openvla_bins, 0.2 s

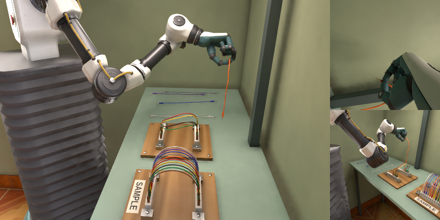R 225 -159 943, 48 86 -14, 87 -46 14, 0, tips 18 37 107, 19 52 108, 7 45 62, -10 44 55, -22 42 51. Base. Camera 513, -1 -90 -44

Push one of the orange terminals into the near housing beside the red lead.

127 131 131 104 113 129 0 128 128 128 128 128 128 128 128 128 128 128 128 128 128 128 128 128 128
